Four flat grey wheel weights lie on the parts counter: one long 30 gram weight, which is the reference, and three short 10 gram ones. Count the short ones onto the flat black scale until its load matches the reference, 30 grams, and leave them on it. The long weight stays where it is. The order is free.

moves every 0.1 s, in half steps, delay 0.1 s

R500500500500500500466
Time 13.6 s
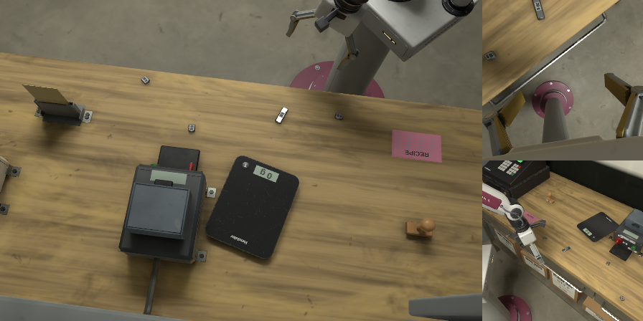C571 R554741408478597495416484552144

R503500495496504502500
R510502488493510507460
R521502471485510512460
R535504453476502518460
R547506442470490516460
R553506437465478513460
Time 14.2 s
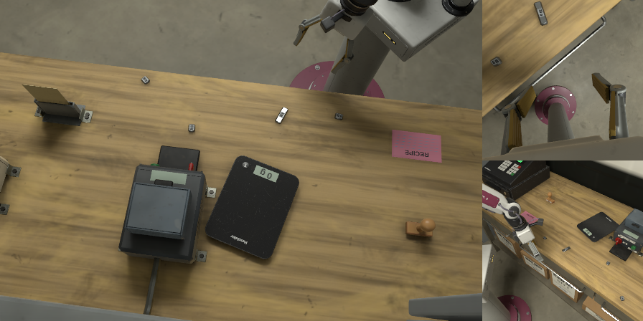C571 R556741405472596490419482556104

R556508436465470506460
R557508437464466500460
R557510434464464496460
R553512432464464493474
R548514433467468493500
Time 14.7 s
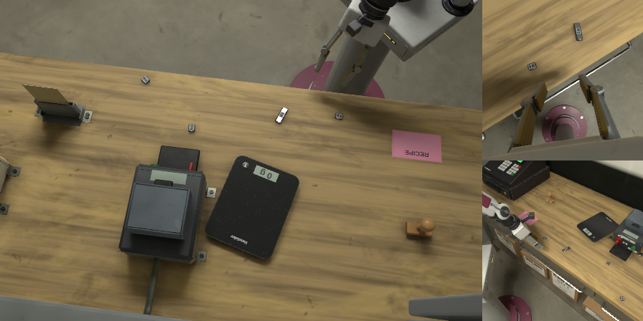C571 R566743393471589464411489545064

R542514442471472493500
R531510456479480496500
R519506474487486499500
hold
hold
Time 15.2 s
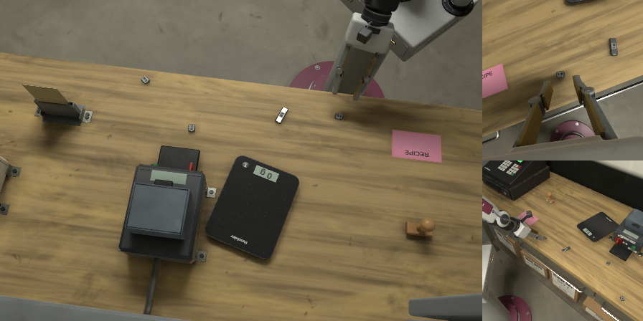C571 R574745382482581445404499529042

hold
hold
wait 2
R495518482498500499500
R490536465498498499500
R487550451
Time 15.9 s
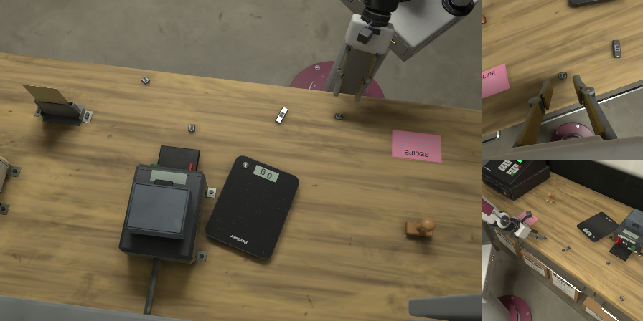C571 R574745381483581443404500528042

R487554451497496501500
R490548460
R492538471
R495524482
hold
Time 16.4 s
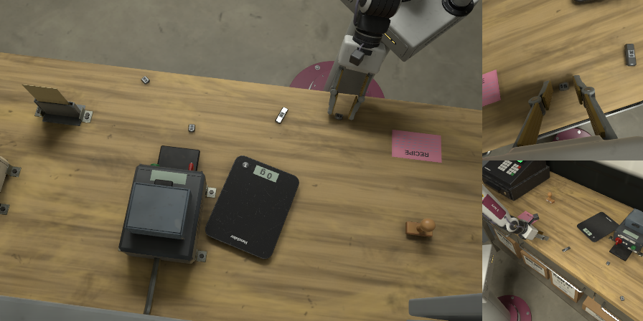C571 R572754373484580442403500526042

hold
R500502500498500499460
R500500500500500500460
R500500500500500500460
R500500500
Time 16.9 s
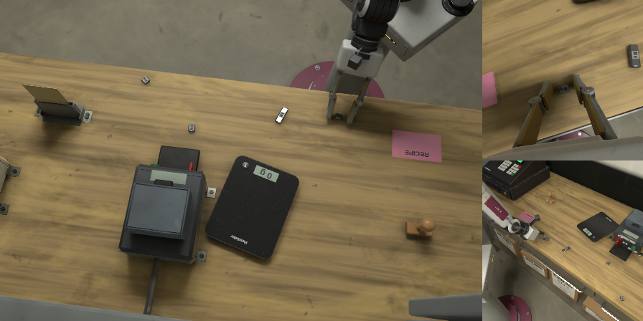C571 R571756372485580442403500526042

R500500500500500500460
hold
hold
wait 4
R494478491499504502500
R484456480496508502500
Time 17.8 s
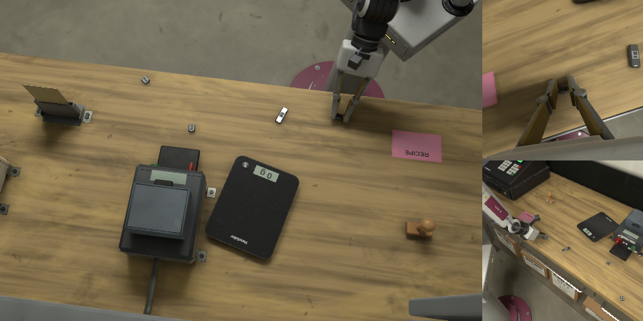C571 R571756372484580442403500526021

R464436456495512504500
R444434435498518503500
R427440414499520502500
R417450404499522502500
R413462399500522500500
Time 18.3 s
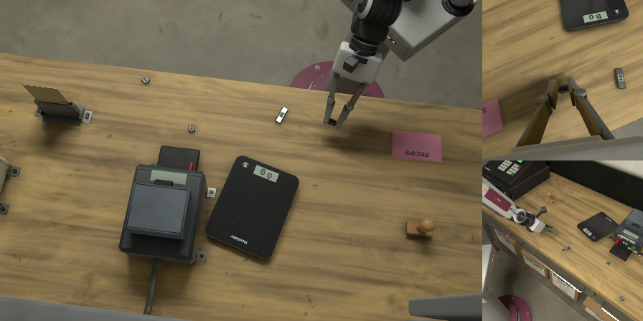C571 R563745361478579442406499535021

R410472396502522501500
R408480395502522501500
R407486397500520500500
R405490396500520500500
R405494396500520500500
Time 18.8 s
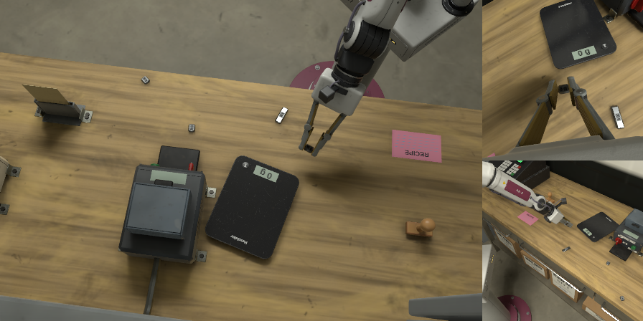C571 R546741341470579447412499548021

R405500396500518500500
R405506396500518500500
R405512396500518500500
R406516394500518500500
R410520399497516501500
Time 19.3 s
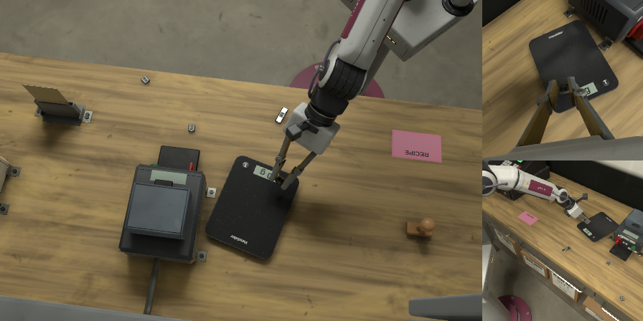C571 R528742321465580452419499559021

R416522405497516501500
R426522416496514502500
R439522429496512502500
R456516450
hold
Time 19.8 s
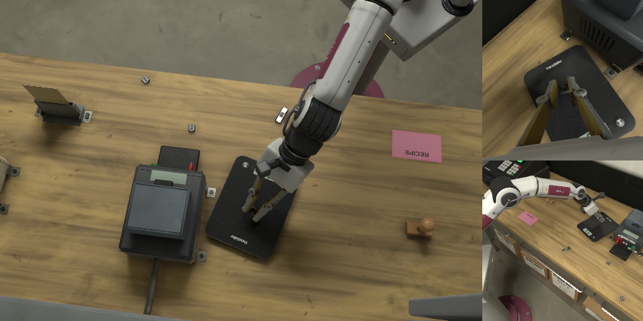C571 R514746304460580455425500566021

hold
hold
hold
hold
R489510491
R482522484
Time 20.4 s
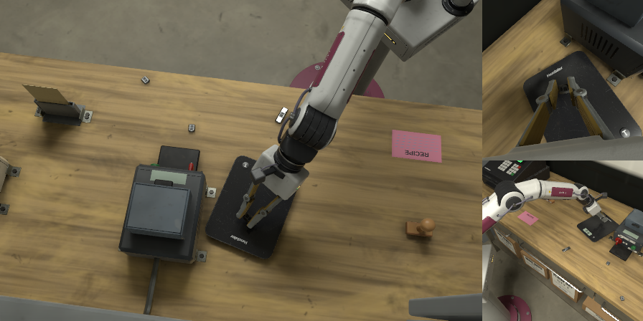C571 R512746301459579455426500567021

R480530483500502500500
R487530487500502500521
R493520493
R498512496500500500500
hold
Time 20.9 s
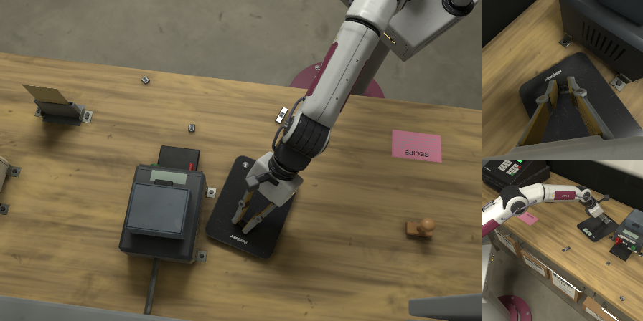C571 R509751299459580456426500568024

hold
hold
hold
hold
R493478515499508502500
R488458533498518503500
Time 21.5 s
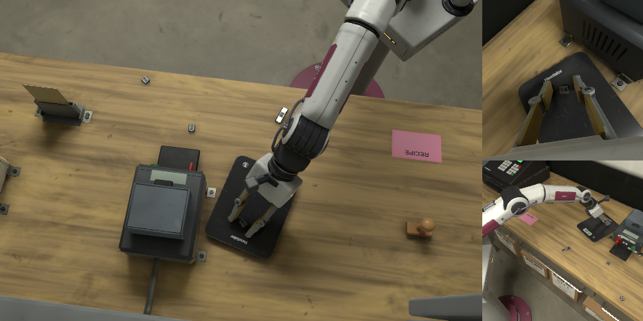C571 R509752299459580455426500568042

R475446567497530505500
R465450599498538506500
R457460622498544506500
R452468633498546506500
R450478639498548506500
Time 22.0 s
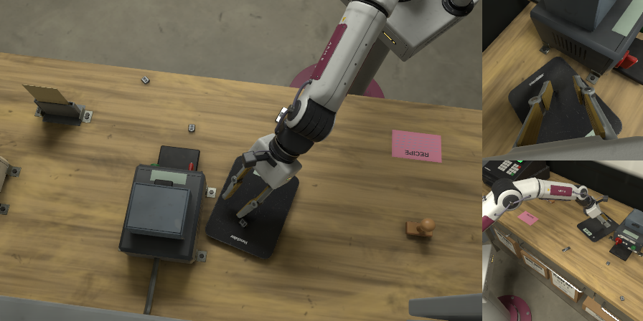C571 R504743312449577462440499580042

R449488641498548506500
R449504641498548506500
R448516640497548508500
R448530640497550508500
R451536635499548509500
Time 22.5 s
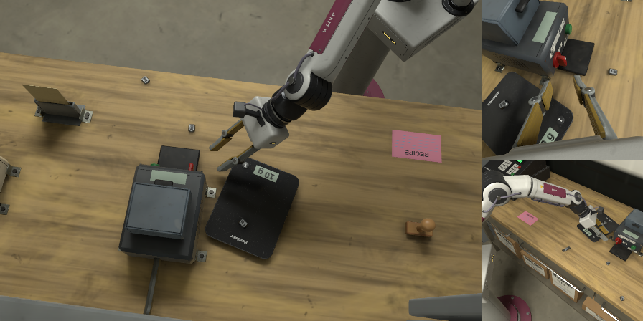C571 R494742338437575478467500594042

R456538619499544509500
R465534599498536506500
R476524566500524504500
hold
hold
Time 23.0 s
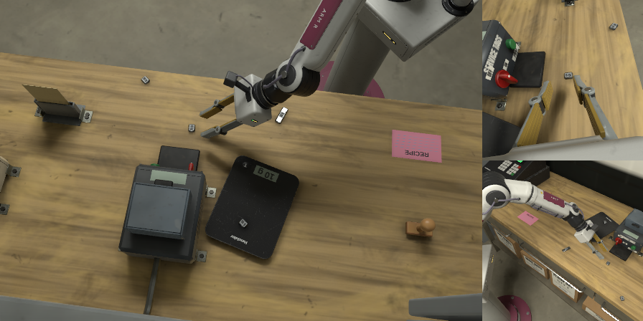C571 R486748360430571495494500600042

R500502504
hold
hold
R484510499499502502500
R466520497499506502500
R454532497499508502500
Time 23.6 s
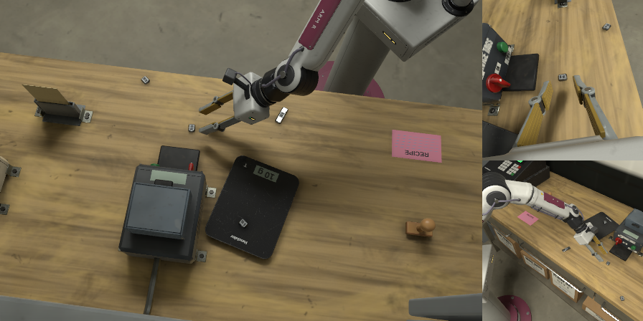C571 R485749362429571497496500600042

R452536497500508500500
R461532498500506500500
R472528499500506500500
R484518499
hold
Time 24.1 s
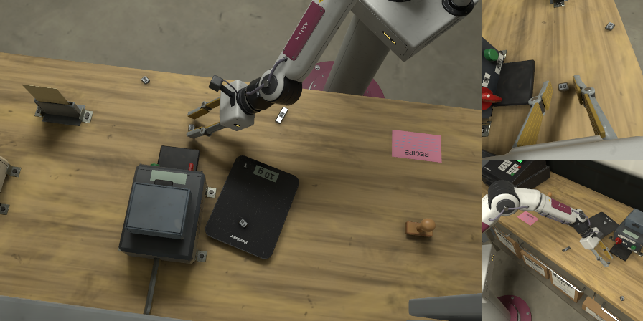C571 R477755362429571501501500600042

hold
R498502499500500500460
R500500500500500500460
R500500500500500500460
hold
R501500498500500500460
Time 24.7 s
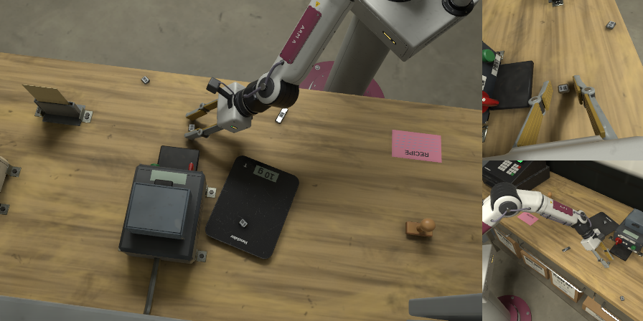C571 R476756362429571501502500600040

hold
hold
R500500500
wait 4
R508476495500494500500
R519452486499488502500
R538424470499478502500
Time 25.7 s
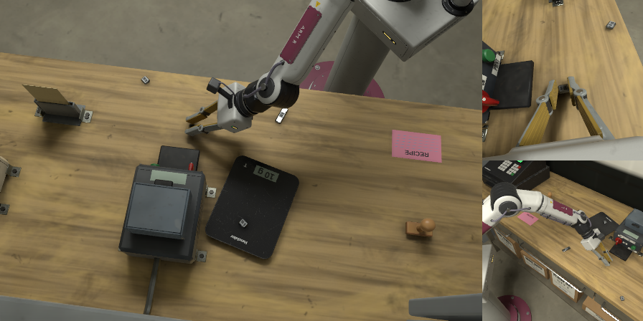C571 R477756362429571501502500600021

R558414454500472500500
R576412442500468500500
R587418432500466500500
R596434426501464498500
R598452415501462498500
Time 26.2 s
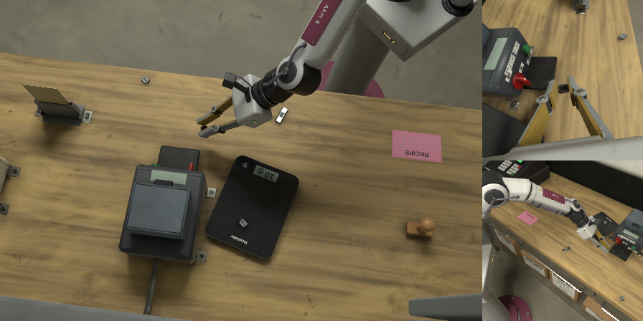C571 R487740353429570488484500599021

R592472402501462498500
R582492391500462500500
R567512381500462500500
R554532376498464499500
R543548375498464499500
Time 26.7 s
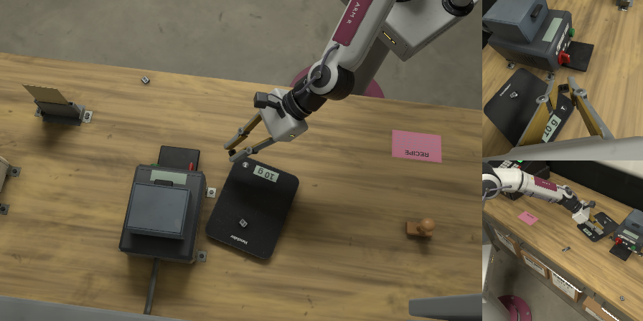C571 R504735334435570472460500592021

R539556377497466501500
R532554392497470501500
R527548410499474502500
R516532442499482502500
R508518469
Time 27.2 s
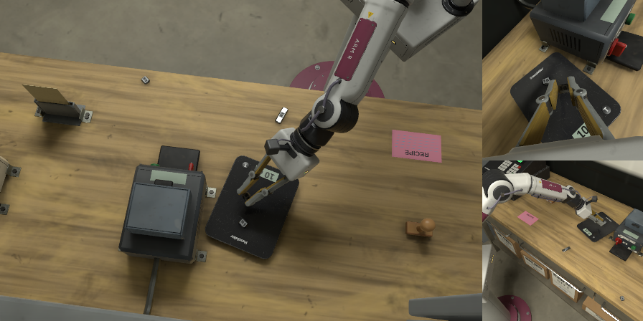C571 R512744312442570459442500581021

hold
hold
R500502500
hold
hold
hold
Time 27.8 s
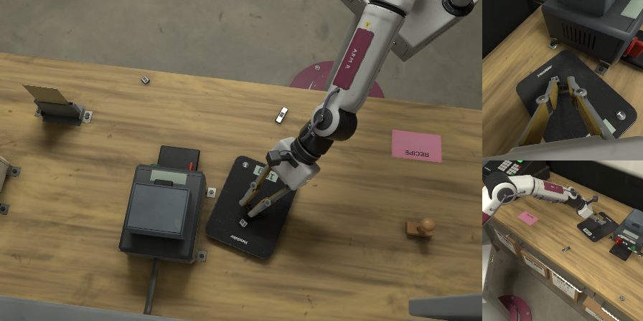C571 R513747308444570456438500578021

R502512497
R504524493
R505530492501500498500
R504528493501500498521
hold
hold
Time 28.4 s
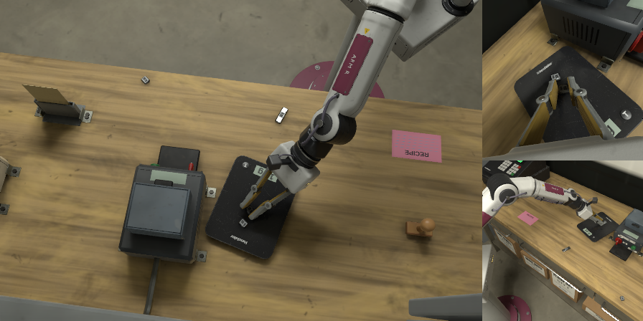C571 R514750307444570456438500578021

hold
hold
hold
hold
hold
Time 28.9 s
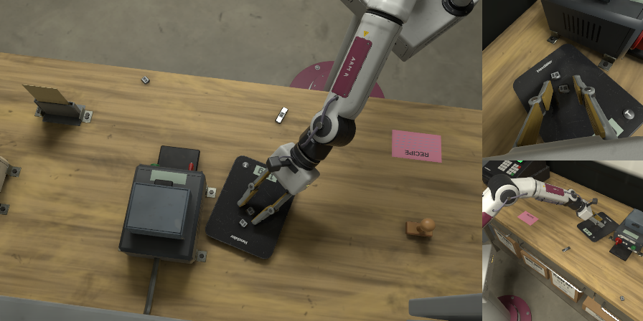C571 R514752307444571456438500578042

R496478517497498501500
R491458537496496502500
R478446574497494501500
R468452605500494500500
R453464627503496499500
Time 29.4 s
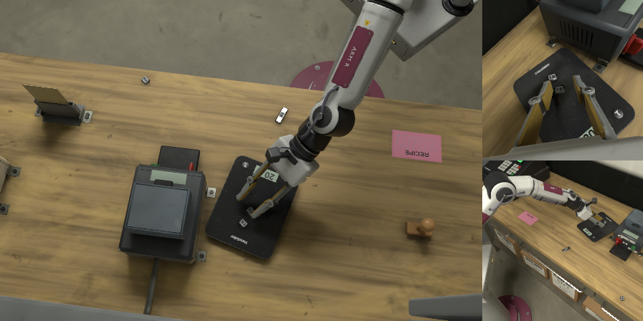C571 R513747311444569454437500577042

R448476636504496498500
R441484638
R436488640502498497500
R433492637
R428496637502498497500
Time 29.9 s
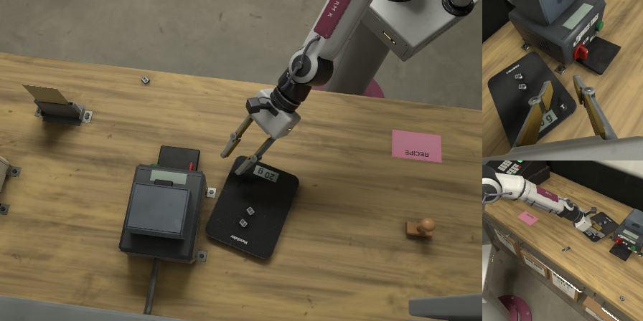C571 R502741336446570453435500576042

R426498633
R420500631
R417502628
R413506627500498500500
R409508622
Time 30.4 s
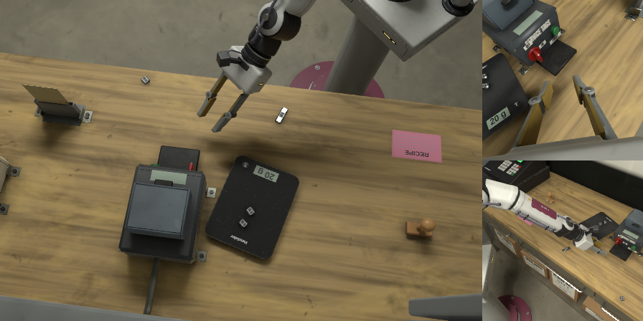C571 R487740362448571453434500575042

R404510619
R402516615500498500500
R398520613
R396528609500498500500
R393530602502496501500
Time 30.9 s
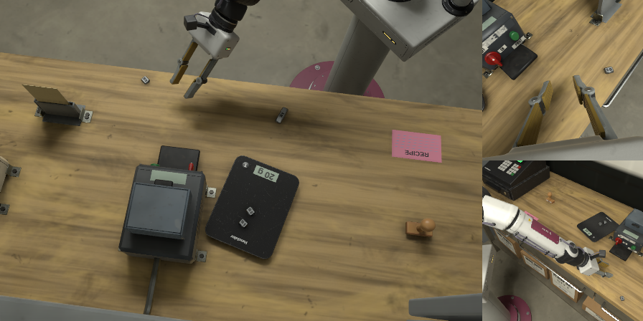C571 R469743385449571452432501574042

R402534589
R416530574502496501500
R444522550
hold
hold
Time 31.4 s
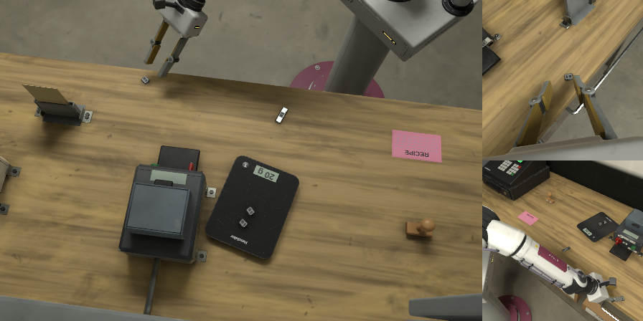C571 R451749402450572451430500572042

hold
hold
hold
R489510488499500502500
R476520478
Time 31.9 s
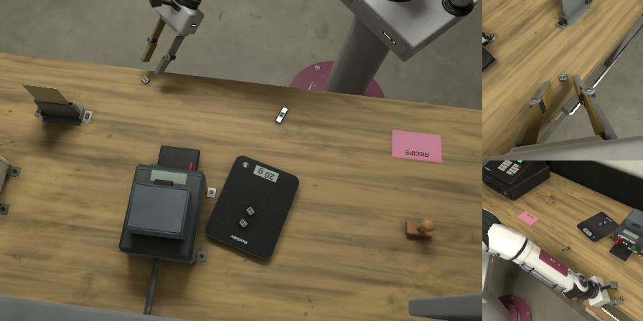C571 R450749403450571451430500572042

R467530469
R467532469497502501500
R473530475
R480526483
R488518490
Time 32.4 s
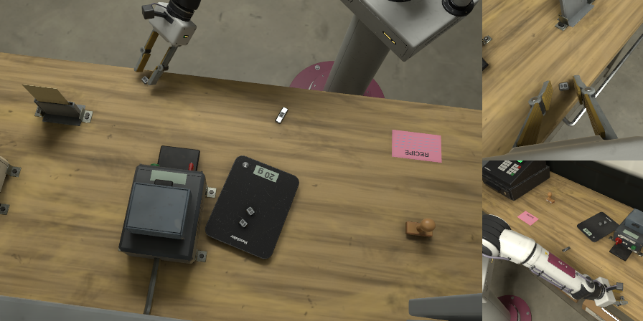C571 R444755398449571451431500572042

R494508494
hold
R501500498500500500460
R500500500500500500460
R500500500500500500460
hold
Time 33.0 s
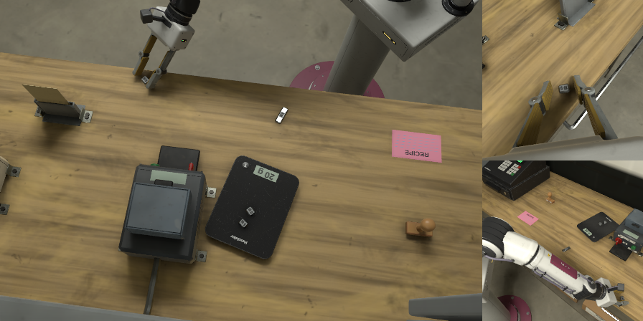C571 R443756397449570451431500572042

R500500500500500500460
hold
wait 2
R512476493499500502500
R527454484500502504500
R555436467
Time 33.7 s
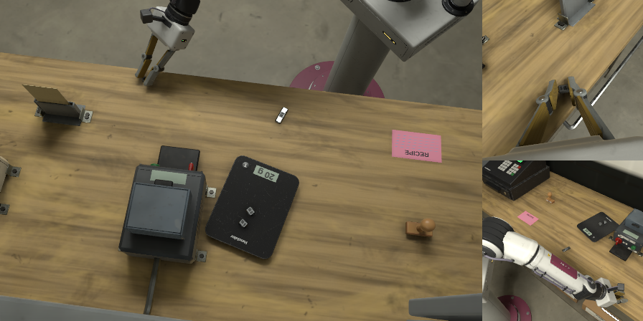C571 R444756397449570451431500572021

R582434451500500500500
R601442436501498498500
R613454425
R615468417501496498500
R615478410502494497500
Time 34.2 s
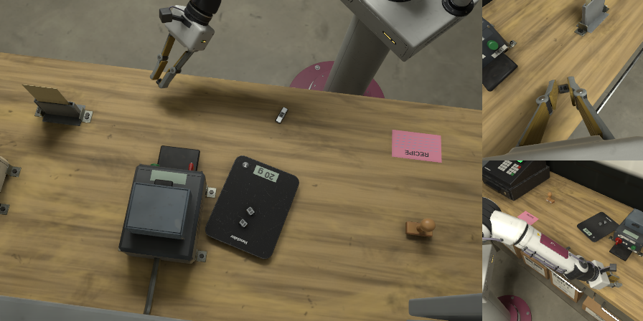C571 R458744388448569451431500572021

R613486406
R612492401500494496500
R608496399499494497500
R605498396501494498500
R601500392501494498500
